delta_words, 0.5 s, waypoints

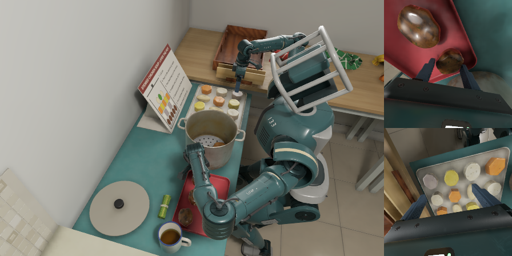R 272 825 1113, 0 100 0, -26 0 -97, 110. L 64 949 601, 16 98 8, -49 0 87, 61. Base. Camera 985, 2 73 69, 100 -3 0

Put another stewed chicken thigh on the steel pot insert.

L up 72 ccw 3 close 4 B500500500
